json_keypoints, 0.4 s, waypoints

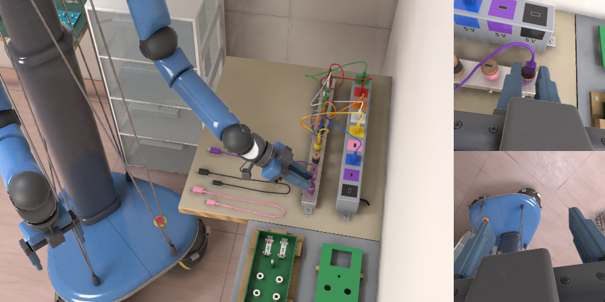R 441 -262 221, 0 0 -100, 0 -100 0, 94. L 573 359 78, 63 52 -58, 63 -77 0, 20. Base. Camera 1222 -356 1387, -51 37 -78, 62 79 -3
{"right": {"points": [440.4, -261.5, 341.4, 440.9, -204.5, 221.4, 440.8, -318.5, 221.4]}, "left": {"points": [497.0, 297.3, 147.1, 585.6, 343.7, 77.7, 560.0, 374.9, 77.7]}, "base": [0.0, 0.0, 0.000]}

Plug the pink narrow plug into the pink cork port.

{"right": {"points": [440.5, -261.3, 341.3, 441.0, -204.4, 221.3, 441.0, -318.4, 221.4]}, "left": {"points": [486.6, 271.2, 233.4, 541.9, 291.1, 126.8, 516.6, 322.4, 127.1]}, "base": [0.1, 0.0, 0.000]}
